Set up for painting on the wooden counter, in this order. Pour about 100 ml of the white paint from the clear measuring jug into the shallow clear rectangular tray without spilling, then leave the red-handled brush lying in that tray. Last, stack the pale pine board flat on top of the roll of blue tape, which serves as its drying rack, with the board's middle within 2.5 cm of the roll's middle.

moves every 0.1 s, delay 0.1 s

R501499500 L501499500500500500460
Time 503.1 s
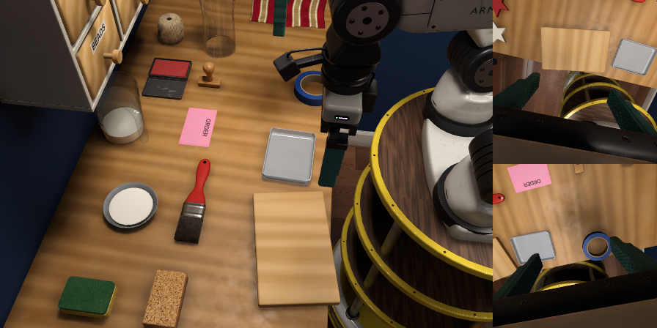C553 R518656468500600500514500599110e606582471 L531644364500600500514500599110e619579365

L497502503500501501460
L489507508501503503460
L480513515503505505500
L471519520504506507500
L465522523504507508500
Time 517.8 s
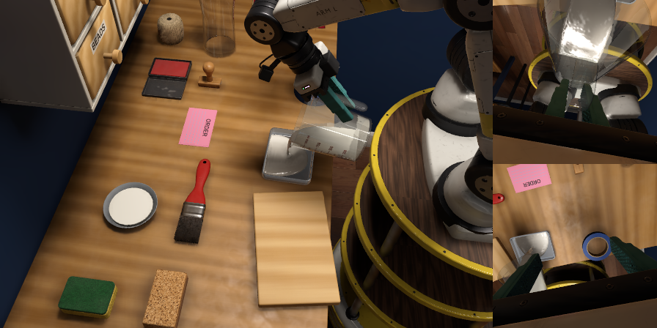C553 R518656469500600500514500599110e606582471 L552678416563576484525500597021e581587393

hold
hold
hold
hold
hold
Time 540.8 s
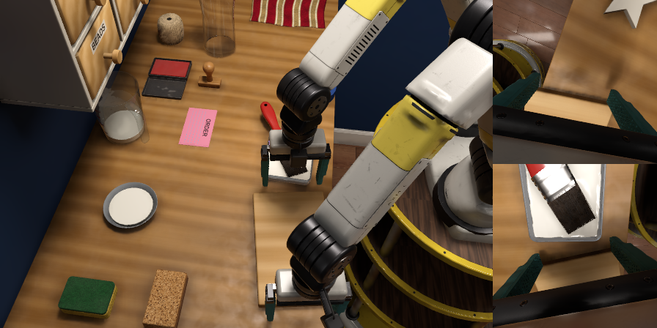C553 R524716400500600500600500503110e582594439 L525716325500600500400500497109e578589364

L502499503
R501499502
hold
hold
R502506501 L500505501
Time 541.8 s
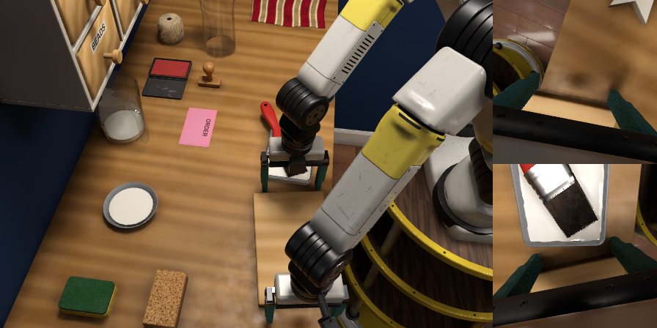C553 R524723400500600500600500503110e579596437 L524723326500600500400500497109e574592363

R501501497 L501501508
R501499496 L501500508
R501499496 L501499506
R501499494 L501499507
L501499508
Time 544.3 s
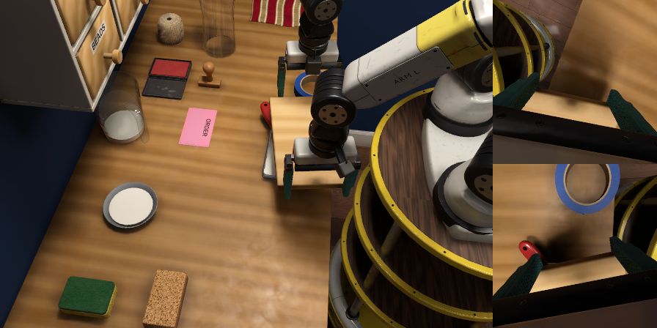C553 R536704460499600501600501503110e606582468 L536704389501600498400501497109e602580374

R510498542 L510498557
R510499542 L510498557
R510499542 L510498557
R511499543 L510498557
R511499543 L510498557
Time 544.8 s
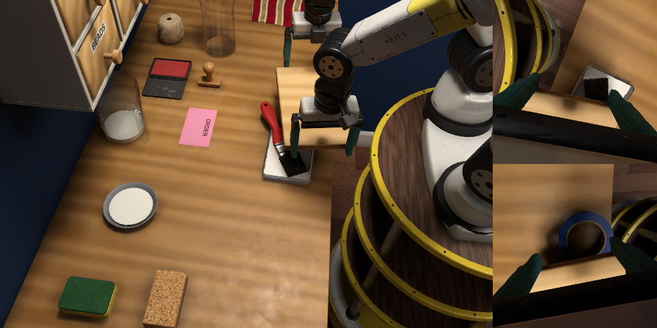C553 R541703487499600501600501504110e610581475 L541704416501600498400501496109e600580384

R511499542 L510498557
R510499542 L510498556
R509501540 L509499554
R509510533 L508508547
R507518523 L506517537
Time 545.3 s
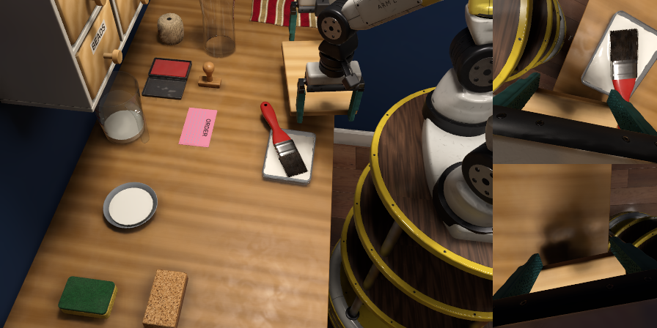C553 R546705512499600501600501504110e609583480 L546706441501600498400501496109e597582397

R504520509 L503518524
R502517499 L502515513
R502509493 L501508507
hold
hold
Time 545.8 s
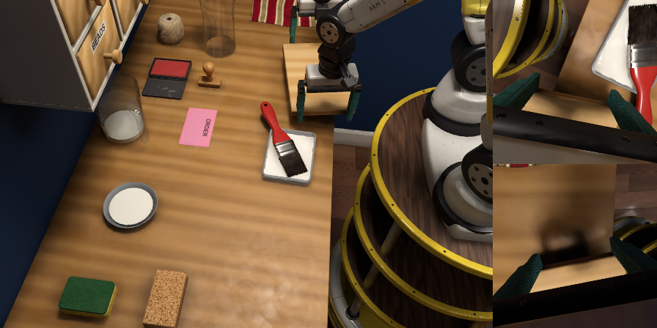C553 R547713517499600501600501504110e604585483 L547713446501600498400501497109e594584404

L500497507
R500500492 L500498507
R500503491 L499501506
R499506491 L499504505
R499508491 L499506505
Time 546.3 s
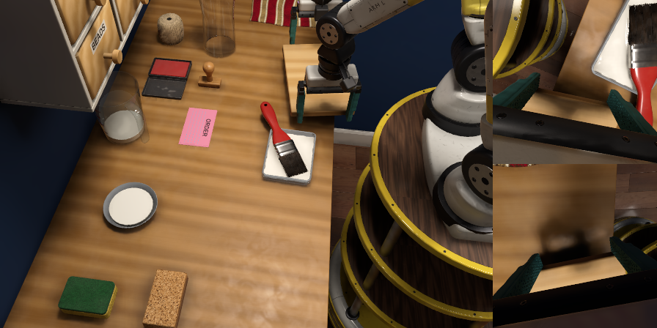C553 R546714516499600502600501504110e603586483 L547715445501600498400501496109e593585404

R500507491 L500506506
R501505492 L500504506
R501504492 L500502506
hold
R501500492
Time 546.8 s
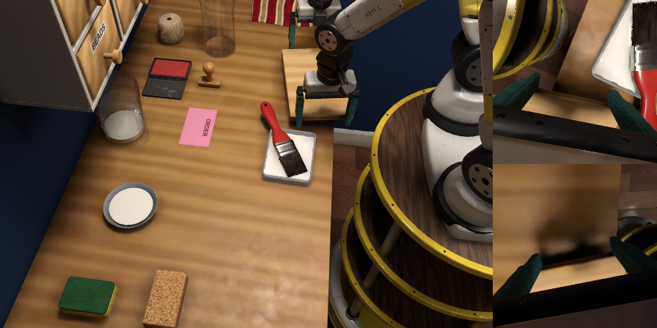C553 R546717516499600502600501504110e601587483 L546717445501600498400501496109e592586406

hold
hold
R501500495 L500498503
R501499499 L500498500
R501498502 L501498496
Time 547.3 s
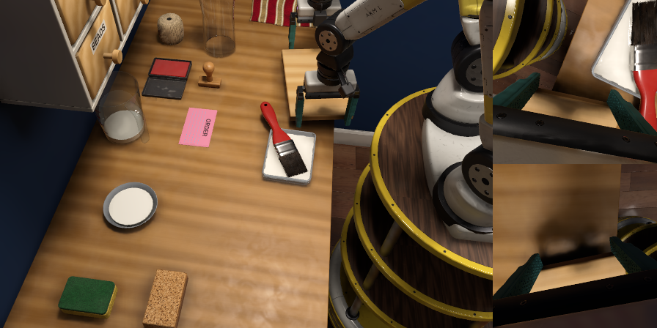C553 R546717516499600501600501503110e600587484 L546717445500600499400500497109e592585405

R500496505 L501496493
R500490506 L501490492
R501482505 L501482493
R501471504 L501472494
R501464504 L500464493
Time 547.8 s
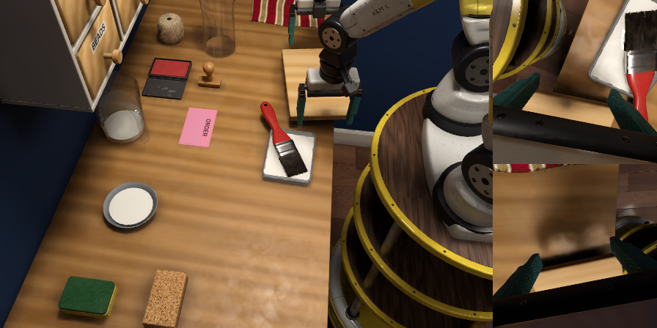C553 R546710519500600500600500503110e604585483 L546710442500600500400500497109e596583399

R501460506 L501460492
R501460506 L502461492
R500468506 L501468493
R500478505 L501478493
R501489503 L501489496
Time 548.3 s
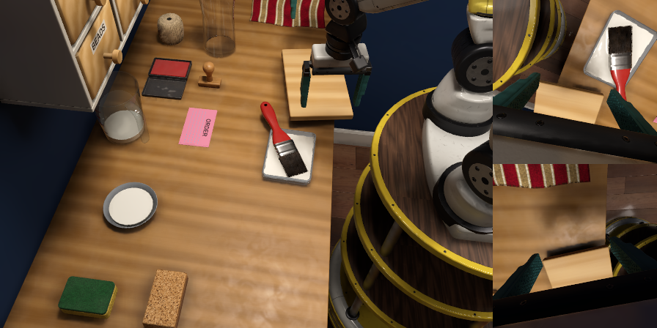C553 R546692523500600500600500503110e612583481 L547691439500600500400500497109e603579387

R501496500 L501496498
hold
hold
R501499499
hold
